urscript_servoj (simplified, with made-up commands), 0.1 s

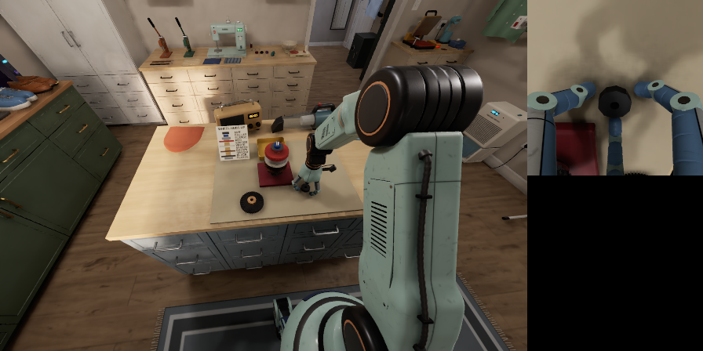R joints 4 32 107 1 35 -155, 472 -33 25, -1 0 -100, -87 49 0, 53, tips 0 -34 147, 30 17 147, -29 17 147. Torso joints 300. Base. Head -6 51. Camera 46 202 667, 62 -7 -78, -11 -99 0
servoj([0.0675, 0.5636, 1.8605, 0.0133, 0.6162, -2.7086])
rq_move(160)
set_thumb([0.000, -0.034, 0.147])
set_index([0.030, 0.017, 0.147])
set_middle([-0.029, 0.017, 0.147])
set_torso([0.300])
set_base([0.000, 0.000, 0.0000])
set_head([-0.1092, 0.8917])

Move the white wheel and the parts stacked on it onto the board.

servoj([0.0677, 0.5402, 1.8616, 0.0131, 0.6378, -2.7084])
rq_move(133)
set_thumb([0.000, -0.045, 0.147])
set_index([0.040, 0.023, 0.147])
set_middle([-0.039, 0.023, 0.147])
set_base([0.000, 0.000, 0.0001])
